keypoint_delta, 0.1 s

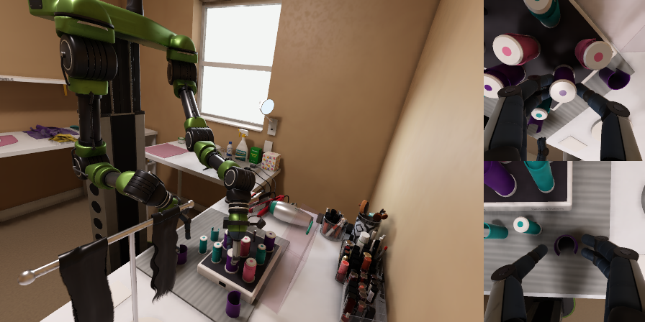R -143 509 601, 38 91 -16, -40 0 -92, 51, tips 0 -35 145, 12 34 147, -12 33 146. L 33 493 544, 0 100 1, 11 1 -99, 29, tips 0 23 145, 12 -23 146, -12 -23 146. Base. Camera 593, 4 32 95, 99 -12 0

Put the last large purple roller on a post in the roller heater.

R499526501497500495501499503t500504500i500496500m500496500 L500502500500499504501499495t500501500i500499500m500499500 B500500500
